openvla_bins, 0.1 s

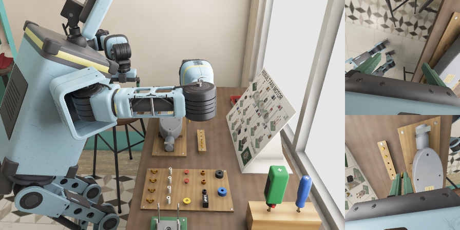R 72 2 1212, 0 87 49, -100 -2 3, 8. L -221 -98 1369, 1 87 50, 100 2 -5, 110. Base. Camera 716, 0 -87 -49

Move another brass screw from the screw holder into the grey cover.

113 123 133 127 128 128 0 128 128 128 128 128 128 255 128 128 128
